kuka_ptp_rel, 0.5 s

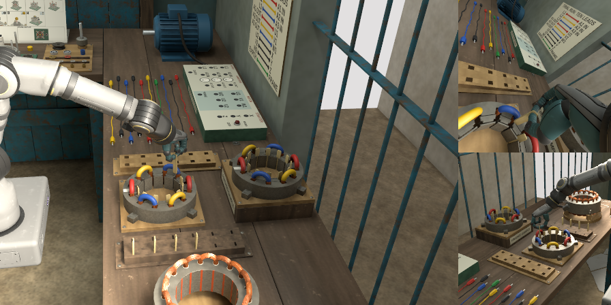R joints 25 13 20 104 40 40 -72, 524 44 914, 6 5 -100, 76 65 8, 0, tips 15 32 90, 16 44 91, 5 38 53. Torso joints 429. Base. Camera 373 -1055 1637, 22 82 -53, 97 -21 7

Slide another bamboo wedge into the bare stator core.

PTP_REL {A1 -0.67, A2 2.11, A3 -0.15, A4 -0.64, A5 -1.91, A6 0.06, A7 -0.29}
